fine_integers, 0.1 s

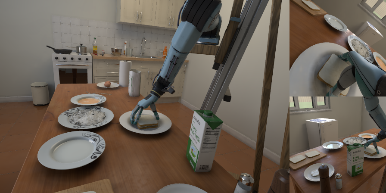R 379 273 25, -7 7 -99, 66 75 0, 96, tips 14 -24 118, 22 108 123, 4 113 124, -14 113 120, -29 106 101. Camera 110 975 401, 36 -88 -31, -91 -40 8
37894,27275,2496,-10727,-28535,-611,9600,1388,-2384,11809,2184,10833,12317,391,11316,12436,-1351,11252,11968,-2883,10612,10115

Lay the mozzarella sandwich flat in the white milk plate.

37917,27188,2165,-10728,-28544,-605,9600,1393,-2402,11807,2212,11163,12125,394,11331,12433,-1355,11266,11963,-2916,10734,10024
